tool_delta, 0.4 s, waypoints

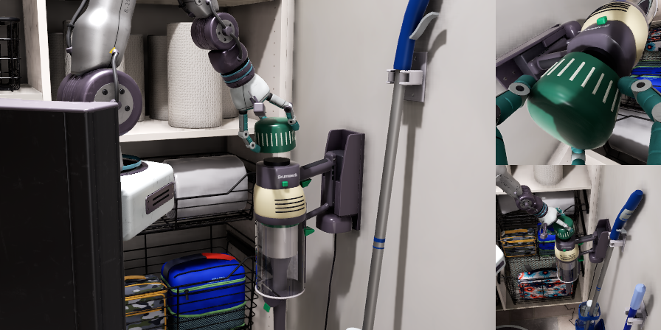R 47 161 1106, 46 81 36, -86 30 42, 80, tips 0 -49 124, 40 23 124, -38 22 123. Camera 658, 0 20 98, 100 -1 0

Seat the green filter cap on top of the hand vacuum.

R500498500500500500485t500505500i492494500m509491498
